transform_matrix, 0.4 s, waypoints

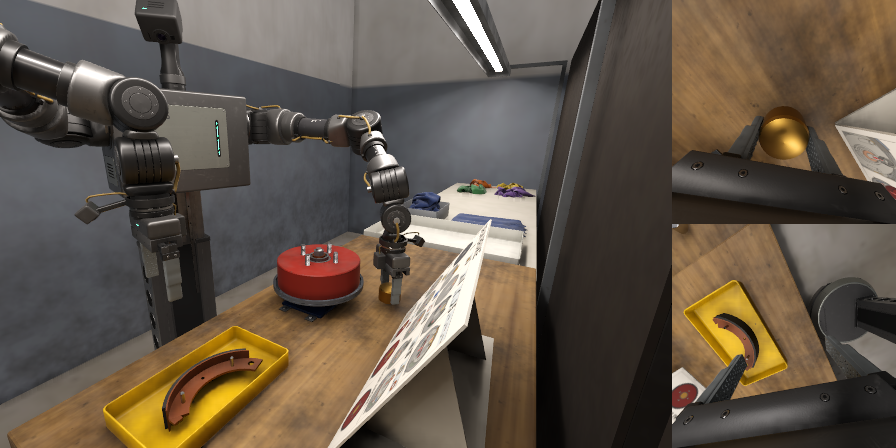R 479 -199 171, 0 0 -100, -100 -1 0, 110. L 617 291 26, 0 0 -100, 87 -50 0, 57. Base. Camera 1054 -337 425, -69 67 -27, 69 72 2
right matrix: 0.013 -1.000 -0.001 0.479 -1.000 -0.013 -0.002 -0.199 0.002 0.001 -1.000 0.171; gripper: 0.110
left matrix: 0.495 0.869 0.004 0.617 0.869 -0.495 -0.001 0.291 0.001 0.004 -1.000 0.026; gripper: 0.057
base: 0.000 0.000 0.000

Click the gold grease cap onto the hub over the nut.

right matrix: 0.013 -1.000 -0.001 0.479 -1.000 -0.013 -0.002 -0.199 0.002 0.001 -1.000 0.172
left matrix: 0.486 0.874 0.003 0.612 0.874 -0.486 -0.002 0.287 0.000 0.003 -1.000 0.104; gripper: 0.047
